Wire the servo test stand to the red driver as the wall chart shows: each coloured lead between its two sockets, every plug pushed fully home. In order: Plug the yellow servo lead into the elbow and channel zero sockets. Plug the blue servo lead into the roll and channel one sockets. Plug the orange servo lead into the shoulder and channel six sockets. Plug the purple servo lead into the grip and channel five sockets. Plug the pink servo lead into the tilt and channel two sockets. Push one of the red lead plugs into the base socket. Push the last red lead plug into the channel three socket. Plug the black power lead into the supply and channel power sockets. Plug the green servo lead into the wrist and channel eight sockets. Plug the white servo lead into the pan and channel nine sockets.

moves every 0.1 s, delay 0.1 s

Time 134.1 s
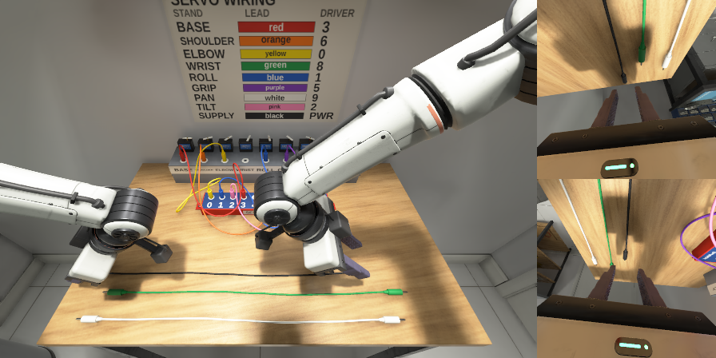C545 R550613303569573501500498600050e557512302 L403615299429571499501500400040e392524284 E500546

R503506497
R501502499
hold
hold
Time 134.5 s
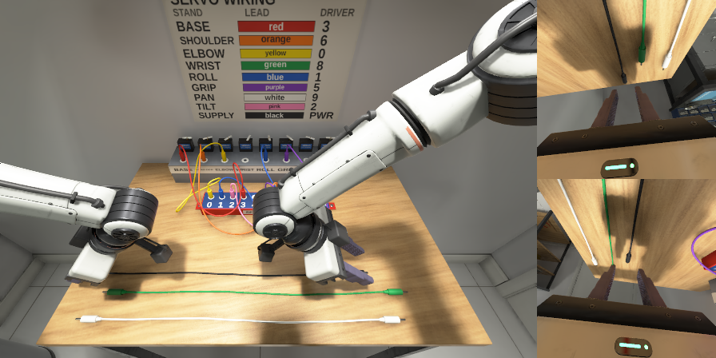C545 R551615302571571501499500600050e557515302 L403615299429571499501500400040e391524284 E500546

R499502500500499500477 L501503500500497500485
R499505500500499500471 L502506501500495500481
R499509500500500500500 L503509501500493500500
R499511500e503515504 L504511502500492500500
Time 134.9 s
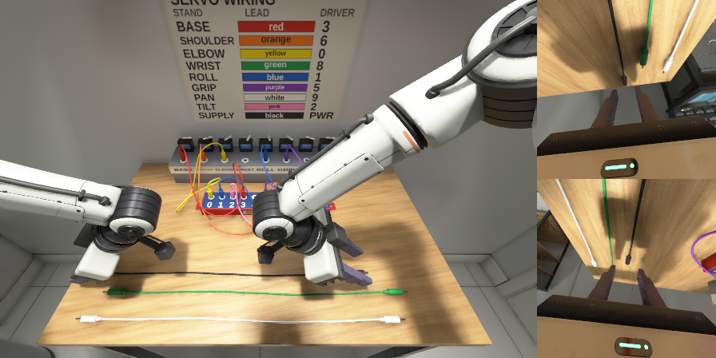C545 R550617302571571501498500600050e556517303 L404617299429571494508500400040e393526285 E500546

R499512500e504517504 L503512501500494500500
R499511500e503514503 L502510501500497500500
R500509500e501510502 L501509500
R500508501 L500508500
